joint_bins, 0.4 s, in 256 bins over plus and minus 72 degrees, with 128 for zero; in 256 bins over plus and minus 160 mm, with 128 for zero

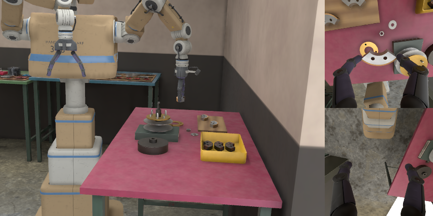R joints 127 -9 -98 98 -70 33 111, 284 7 280, 0 0 -100, 0 100 0, 126, tips 0 -74 146, 0 74 147. L joints 127 15 113 128 43 9 -65, 194 524 163, 0 1 -100, 96 -27 0, 84, tips 0 51 146, 0 -49 147. Torso joints 540. Base. Camera 1871 270 513, -97 10 -23, 9 100 3

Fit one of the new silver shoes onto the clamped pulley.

128 128 128 128 128 128 128 255 128 128 128 128 128 128 135 91 147 135 128 134 163 139 128 128 128 128 128 128 128 128 128 128
